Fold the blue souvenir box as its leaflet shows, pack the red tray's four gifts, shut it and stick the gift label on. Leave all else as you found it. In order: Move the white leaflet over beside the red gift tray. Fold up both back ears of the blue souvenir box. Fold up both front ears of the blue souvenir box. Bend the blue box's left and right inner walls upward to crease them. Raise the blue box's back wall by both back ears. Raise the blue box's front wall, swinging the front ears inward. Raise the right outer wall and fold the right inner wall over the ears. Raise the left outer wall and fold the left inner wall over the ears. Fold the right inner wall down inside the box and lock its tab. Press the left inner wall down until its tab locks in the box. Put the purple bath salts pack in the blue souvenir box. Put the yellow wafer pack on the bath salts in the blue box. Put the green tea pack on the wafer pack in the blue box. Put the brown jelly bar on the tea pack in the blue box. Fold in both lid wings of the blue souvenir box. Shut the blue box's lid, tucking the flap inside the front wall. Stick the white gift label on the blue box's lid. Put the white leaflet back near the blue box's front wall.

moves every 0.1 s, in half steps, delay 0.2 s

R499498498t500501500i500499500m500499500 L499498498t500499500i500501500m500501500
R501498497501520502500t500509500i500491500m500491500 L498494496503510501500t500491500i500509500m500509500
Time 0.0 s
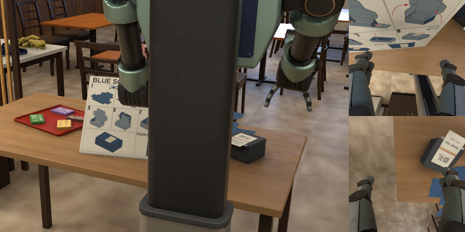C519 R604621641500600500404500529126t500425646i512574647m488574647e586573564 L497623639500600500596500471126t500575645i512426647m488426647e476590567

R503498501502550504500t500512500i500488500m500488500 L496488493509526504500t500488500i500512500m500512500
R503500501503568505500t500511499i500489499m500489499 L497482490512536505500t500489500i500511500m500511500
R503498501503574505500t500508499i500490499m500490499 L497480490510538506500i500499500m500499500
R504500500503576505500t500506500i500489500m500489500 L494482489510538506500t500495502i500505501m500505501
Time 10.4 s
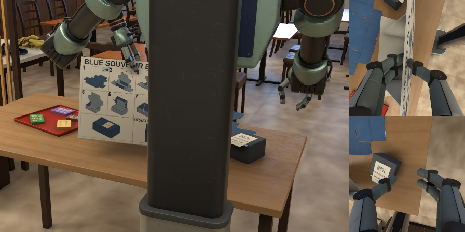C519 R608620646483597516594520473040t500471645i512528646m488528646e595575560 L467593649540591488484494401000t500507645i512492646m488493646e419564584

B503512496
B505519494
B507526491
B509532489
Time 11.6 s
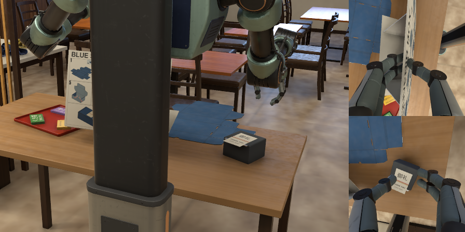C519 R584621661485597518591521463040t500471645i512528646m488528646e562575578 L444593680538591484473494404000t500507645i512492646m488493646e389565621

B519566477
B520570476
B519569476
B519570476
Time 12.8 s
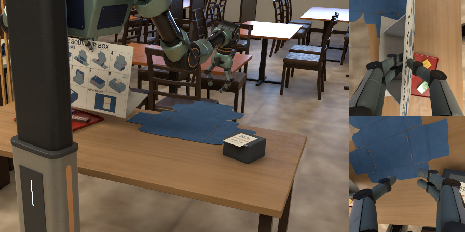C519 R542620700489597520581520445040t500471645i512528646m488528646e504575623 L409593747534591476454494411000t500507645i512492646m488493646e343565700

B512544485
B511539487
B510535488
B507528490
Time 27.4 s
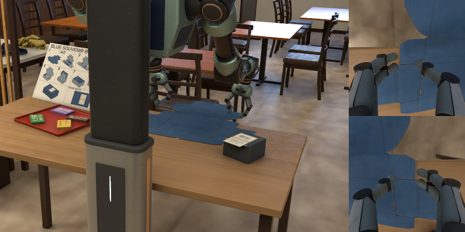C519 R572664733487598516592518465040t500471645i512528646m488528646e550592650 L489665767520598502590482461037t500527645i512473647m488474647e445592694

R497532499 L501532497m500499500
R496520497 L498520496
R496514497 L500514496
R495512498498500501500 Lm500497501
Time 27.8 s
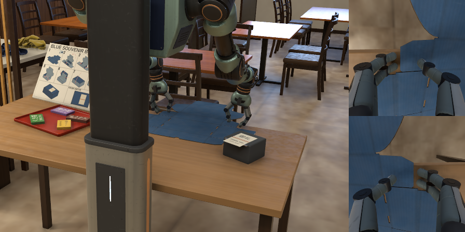C519 R572672733488598516592517465039t500471645i512528646m488526645e551590653 L489672767520598503591483461039t500529646i512472647m488475646e446589696

Rm500503502 Lm500495502
Rm500504503
Lm500494503
R488510499m500505503 L507508492m500493503
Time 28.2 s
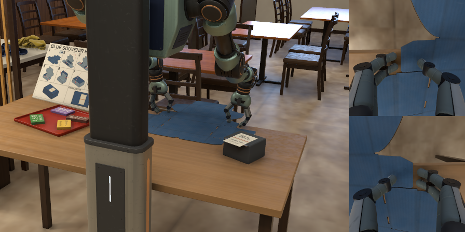C519 R573672733489598515592516465039t500471645i512528646m488526645e551589654 L489672767519598504591484461038t500529646i512472647m488475645e446589697

R483508502m500505504 L515508490
R479508504m500505504 L519508488m500494503
R480508506 L517508489
R484508504503500505500m500500502 L511508492497500495500
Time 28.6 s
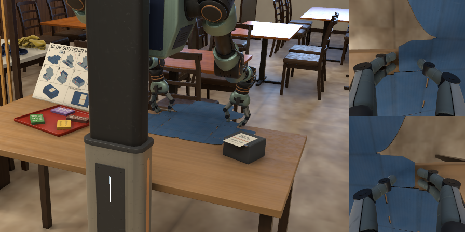C519 R571671733489598515592516465041t500471645i512528646m488531647e550589655 L491671766519598504591484461042t500529646i512472647m488468647e448588697

R488510499505500509500m500497501 L505508493495500491500m500503501
R483508489505498513500m500495501 L493508486496502488500m500506501
R474506480506498515500m500494500 L481506476495502487500m500507500
R473506474507500517500m500494500 L473504474492502484500m500506500
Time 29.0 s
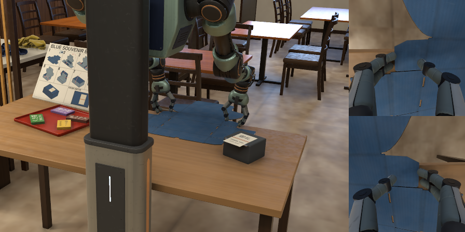C519 R569670734486598517592519465042t500471645i512528646m488533648e550590653 L492671765522597503590481461043t500529646i512472647m488467648e446590695

R476502472508500520500m500495500 L472498476492502480500m500503500
R483498477509498527500 L478494484489502474500
R493492486511496530500m500496500 L486490491488504472500m500501500
R497486495507498521500 L496482497492502480500
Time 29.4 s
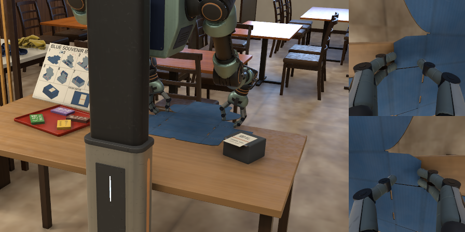C519 R565670730473594522589533468041t500471645i512528646m488530648e551595646 L487670762535594497586467461040t500529646i512472647m488472647e438595692

R495478498m500495499 L503476496
R491472500 L506474495
R490472498 L507474492m500505499
R491482500m500493498 L505482493m500507499
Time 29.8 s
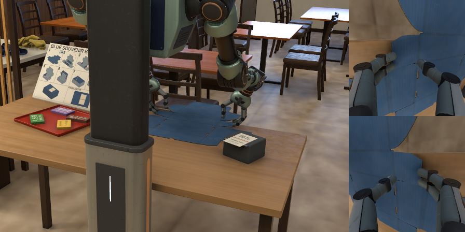C519 R565666730465591524586541470041t500471645i512528646m488530648e553596644 L487666762542590493582458462042t500529646i512472647m488468648e435596692

Lm500508498
Rm500492498 Lm500509498
hold
Rm500491498 Lm500510498
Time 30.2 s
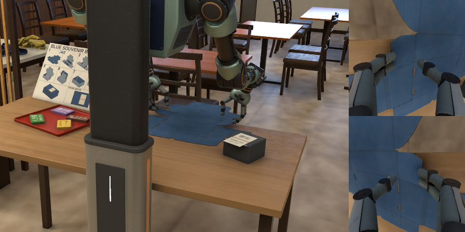C519 R564664730465591524586541470041t500471645i512528646m488531647e553596644 L488664761542590493582458462042t500529646i512472647m488468647e435596692

hold
R488488499m500490497 L510488493m500511497
R474468507500500500500 L525468487501500502500m500512497
R457454513m500489497 L540456481
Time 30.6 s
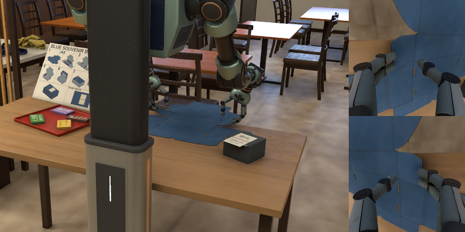C519 R564664730465591524586541470041t500471645i512528646m488531647e552596644 L488663761542590493583459462042t500529646i512472647m488468647e435596691

R446458517 L552460475m500514497
R437474522502500508500m500485497 L560476473495500491500m500516497
R432496522506498520500m500486498 L566496470491502482500m500515498
R434518521509498527500m500490501 L562518472489502474500m500509500
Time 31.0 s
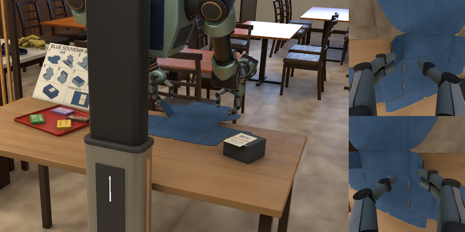C519 R556654734466591525586541470038t500471645i512526646m488527644e547596646 L496654758542591494583459461038t500529646i512475646m488474644e441596689

R441534517510498531500i500507502m500498502 L554532474487502471500i500492502m500502502
R448542513510498531500i500513504m500505504 L546542476487502471500i500487504m500496504
R457544513511496530500i500508502m500510504 L542546480487504471500i500490502m500491504
R465538511511498526500i500502500m500509503 L533538485491502475500i500498500m500491503
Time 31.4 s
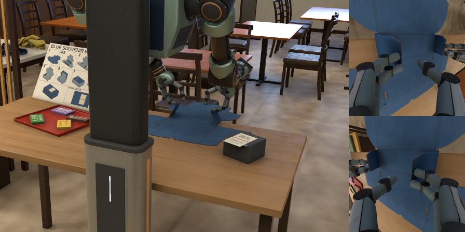C519 R542659739448580530577559475034t500471645i512527646m488516644e546595648 L509659752558580485572441464033t500529646i512473647m488484644e443595690

R479536502508500516500i500499500m500508502 L517534489496500484500m500491501
R490516498m500506500 L505516493498500492500i500502500
R500478496500500500500i500499500 L496480497500500500500i500501500m500496500
R508446494497500495500m500504500 L489448501503500505500m500497500
